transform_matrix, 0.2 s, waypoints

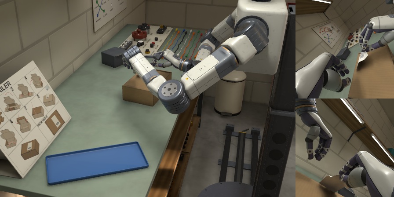R 502 -98 1001, 87 -13 -47, 46 -7 88, 0, tips 15 40 124, 22 50 125, 4 51 125, -12 49 121, -28 49 110. L 571 -6 999, 13 -38 -91, -31 86 -41, 10, tips 15 -34 124, 21 -59 125, 4 -59 125, -13 -60 122, -28 -61 109. Base. Camera 100 1541 1704, 22 -85 -47, -97 -26 1
right matrix: 0.151 0.461 0.874 0.502 0.989 -0.075 -0.131 -0.098 0.005 0.884 -0.467 1.001; gripper: 0.000; thumb: 0.015 0.040 0.124; index: 0.022 0.050 0.125; middle: 0.004 0.051 0.125; ring: -0.012 0.049 0.121; little: -0.028 0.049 0.110
left matrix: -0.942 -0.309 0.135 0.571 -0.337 0.861 -0.382 -0.006 0.002 -0.405 -0.914 0.999; gripper: 0.010; thumb: 0.015 -0.034 0.124; index: 0.021 -0.059 0.125; middle: 0.004 -0.059 0.125; ring: -0.013 -0.060 0.122; little: -0.028 -0.061 0.109
base: 0.000 0.000 0.000

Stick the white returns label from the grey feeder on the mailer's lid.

right matrix: 0.151 0.462 0.874 0.499 0.989 -0.075 -0.131 -0.097 0.005 0.884 -0.468 0.987; thumb: 0.016 0.048 0.122; index: 0.020 0.042 0.122; middle: 0.004 0.049 0.123
left matrix: -0.942 -0.309 0.135 0.571 -0.337 0.861 -0.382 -0.012 0.002 -0.405 -0.914 0.998; thumb: 0.015 -0.034 0.125; middle: 0.004 -0.060 0.125
